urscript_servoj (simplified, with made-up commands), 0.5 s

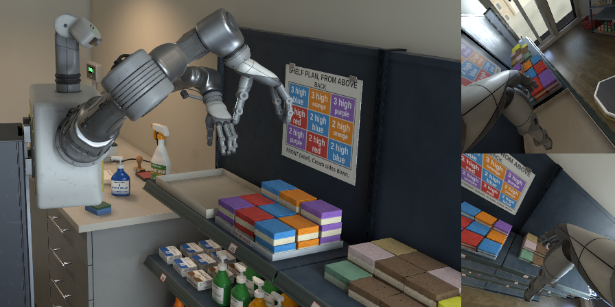R joints 143 102 -106 140 98 -77 64, 465 -313 417, 0 0 -100, 100 0 0, 104, tips 9 -10 133, 25 112 135, 7 113 135, -11 113 131. L joints 43 72 -23 120 107 -77 -25, 539 272 200, 0 0 -100, -20 98 0, 104, tips 8 12 132, 25 -115 133, 7 -115 135, -11 -115 131. Torso joints 920. Base. Camera -85 -1800 733, 30 92 -25, 95 -30 3
right: servoj([2.5008, 1.7852, -1.8586, 2.4371, 1.7051, -1.3440, 1.1142])
right: rq_move(0)
right: set_thumb([0.009, -0.010, 0.133])
right: set_index([0.025, 0.112, 0.135])
right: set_middle([0.007, 0.113, 0.135])
right: set_ring([-0.011, 0.113, 0.131])
left: servoj([0.7578, 1.2640, -0.4012, 2.1019, 1.8718, -1.3381, -0.4360])
left: rq_move(0)
left: set_thumb([0.008, 0.012, 0.132])
left: set_index([0.025, -0.115, 0.133])
left: set_middle([0.007, -0.115, 0.135])
left: set_ring([-0.011, -0.115, 0.131])
set_torso([0.920])
set_base([0.000, 0.000, 0.0000])

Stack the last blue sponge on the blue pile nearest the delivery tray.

halt
